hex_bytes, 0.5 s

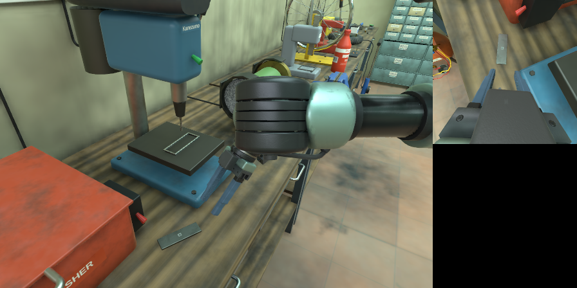R -6 461 459, -51 81 -30, -51 0 86, 43. Camera 1312, 1 54 84, 100 -2 0

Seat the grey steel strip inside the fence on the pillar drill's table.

7917EB9A98088007F5766
